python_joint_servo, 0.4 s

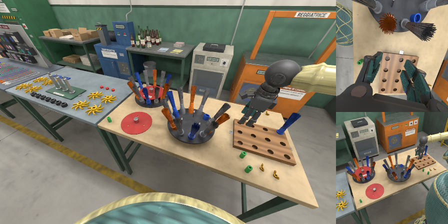R joints 129 54 60 122 104 75 -14, 636 -218 224, 15 3 -99, 96 -24 14, 58. Torso joints 621. Base. Camera 131 23 627, 72 21 -67, 28 -96 0
arm.servo_j([2.258, 0.938, 1.041, 2.133, 1.807, 1.318, -0.244])
arm.gripper.move(0.058)
torso.move(0.621)
base.move(0.000, 0.000, 0.000)

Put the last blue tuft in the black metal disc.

arm.servo_j([2.197, 0.990, 1.015, 1.956, 1.805, 1.367, -0.459])
torso.move(0.622)
